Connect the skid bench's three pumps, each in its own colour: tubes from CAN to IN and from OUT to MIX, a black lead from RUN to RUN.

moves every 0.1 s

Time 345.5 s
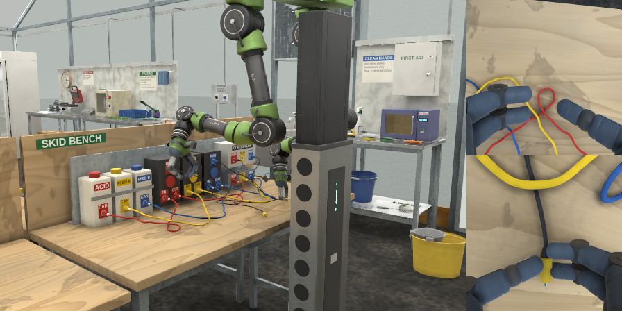C509 R558629745518596519521477595004t500491626i512511630m488512630e609533698 L455584651519597483434500425024t500521630i512480630m488480630e529538628

R517475537498499475500
R520482543497498479500
R524487545497496485500
R528490544498494496500
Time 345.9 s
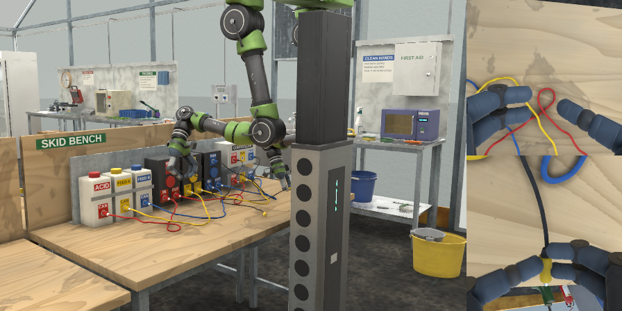C509 R566621759541590518512475596004t500491626i512511630m488512630e598538704 L454584651519597483434500425024t500521630i512480630m488480630e529538628

R532492542499492505500
R535492540499491512500
R536493539499490515500
R540493535499489514500
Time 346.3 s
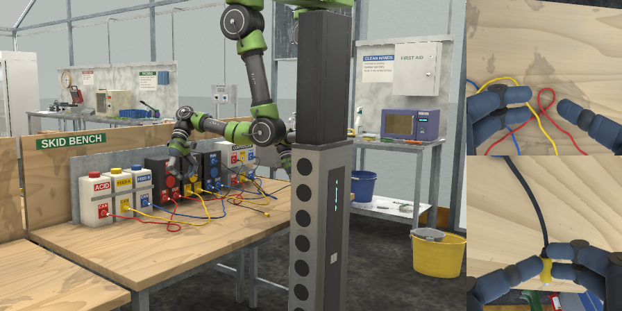C509 R577619773529594520505478597004t500491626i512511630m488512630e588538701 L455584651519597483434500425024t500521630i512480630m488480630e529538628

R544494529500487512500
R548495519500487510500
R551496509500487508500
R549496501499489506500
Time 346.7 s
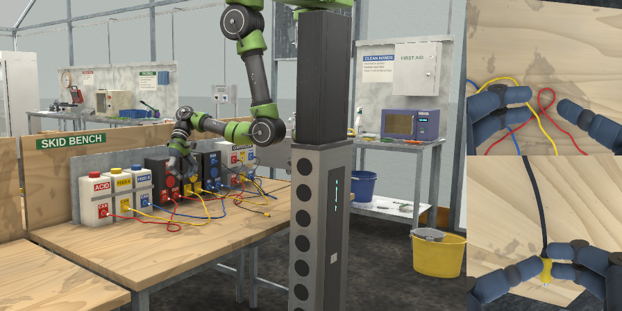C509 R592617782512597522493479597004t500491626i512511630m488512630e579539703 L454584651519597483434500425024t500521630i512480630m488480630e529538628

R545497496499490504500
R536498494500492502500
R527499494500493501500
R515499496
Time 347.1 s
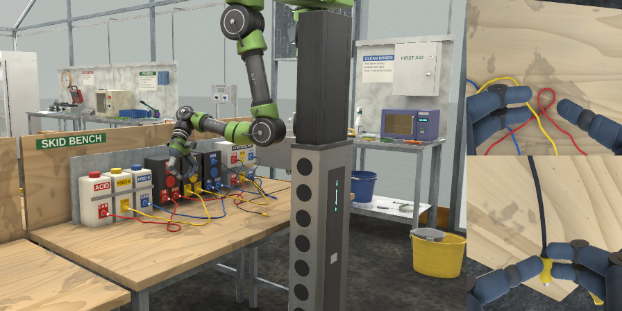C509 R606616780506597522484479596004t500491626i512511630m488512630e574539705 L455584651519597483434500425024t500521630i512480630m488480630e529538628

R507500498
R502500499
hold
hold
hold
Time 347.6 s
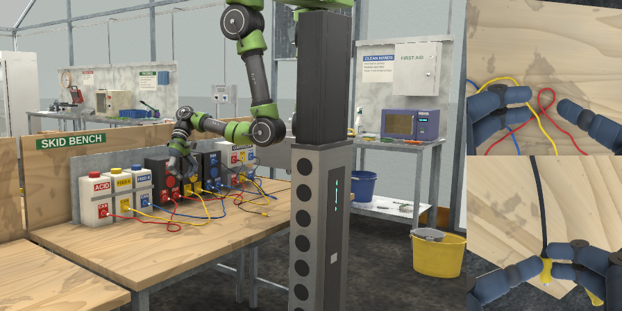C509 R607616780506597522482479596004t500491626i512511630m488512630e574539705 L455584651519597483434500425024t500521630i512480630m488480630e529538628

R507499502500498501500
R514498506500495501500
R527497512499491502500
R536496516499488503500
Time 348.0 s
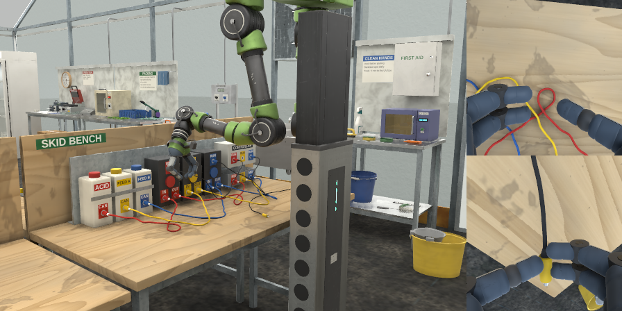C509 R613615782502598522476479595004t500491626i512511630m488512630e574540708 L454584651519597483434500425024t500521630i512480630m488480630e529538628

R542495520499486503500
R543494522499486502500
R541493526499486501500
R539492529499487500500
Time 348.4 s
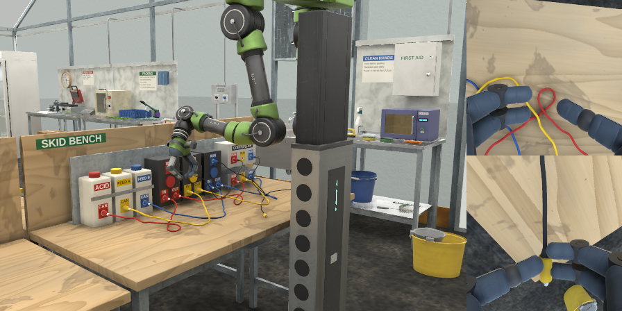C509 R628613791495598521460479589004t500491626i512511630m488512630e578541721 L455584651519597483434500425024t500521630i512480630m488480630e529538628

R536491531500487500500
R535490532500488500500
R533489533500489500500
R532488533500490499500
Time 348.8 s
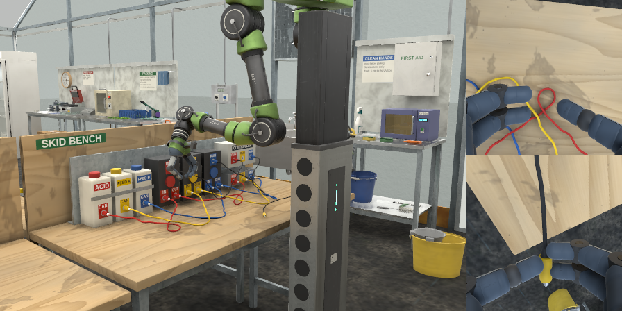C509 R640610803492598519448479583004t500491626i512511630m488512630e587541734 L455584651519597483434500425024t500521630i512480630m488480630e529538628

R530488530500491499500
R526489527500492500500
R521491522500493500500
R515493516
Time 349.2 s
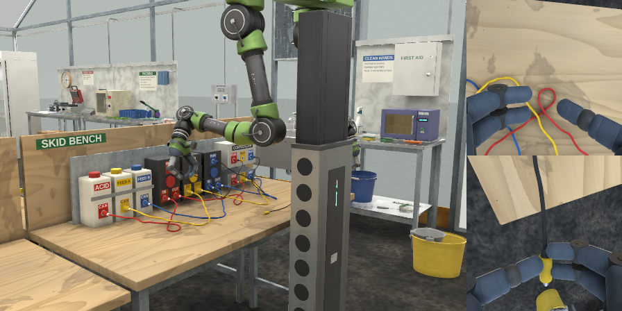C509 R649607812490598518440480577004t500491626i512511630m488512630e594538744 L455584651519597483434500425024t500521630i512480630m488480630e529538628

R509495509
R504497503501499499500
hold
hold
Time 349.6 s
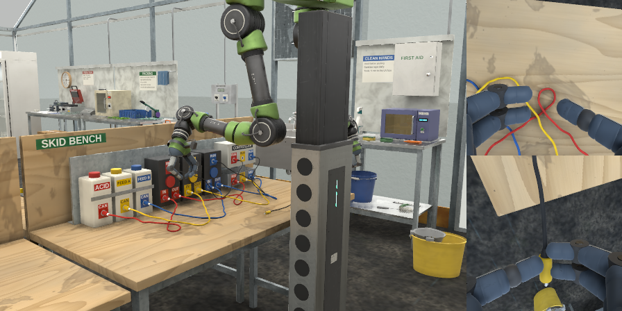C509 R651606814490598519439480576004t500491626i512511630m488512630e596537747 L455584651519597483434500425024t500521630i512480630m488480630e529538628

hold
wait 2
R499499498
hold
R499499498500500501500
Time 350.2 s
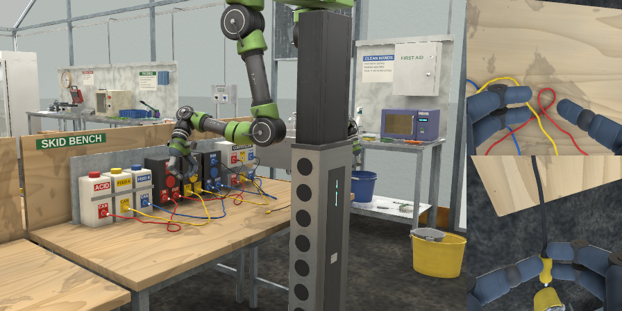C509 R650606814491598519439480576004t500491626i512511630m488512630e596538746 L455584651519597483434500425024t500521630i512480630m488480630e529538628

hold
hold
R494496498
R485491497500499500500
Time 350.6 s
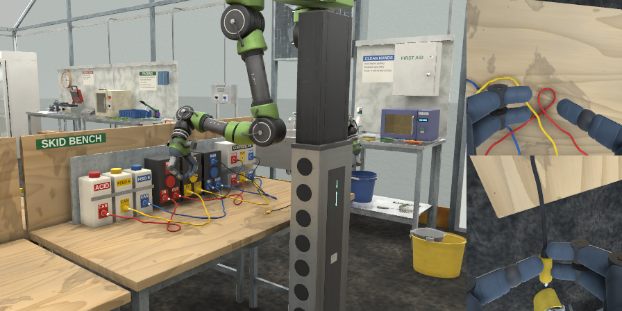C509 R649605813490598519439479576004t500491626i512510630m488512630e596538746 L455584651519597483434500425024t500521630i512480630m488480630e529538628

R470484494500495499500
R457477492499489499500
R449473490498482499500
R446472491498477499500
